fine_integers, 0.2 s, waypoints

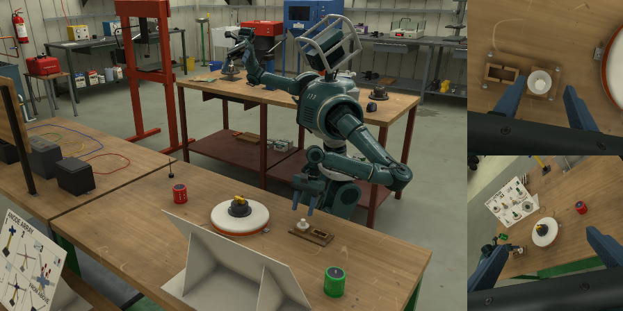R 433 -114 1414, 39 75 -54, 65 -64 -41, 110. L 258 455 993, 23 21 -95, 70 -72 1, 54. Base. Camera 625 1626 1765, -9 -91 -41, -99 11 -3
43258,-11429,141416,-21850,-6559,-8646,11000,25799,45462,99333,-27759,-11254,-4472,5367,0,0,0

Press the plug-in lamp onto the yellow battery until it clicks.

43284,-11433,141412,-21852,-6558,-8652,11000,25248,45761,98533,-27718,-11245,-4427,5367,-3,-6,0
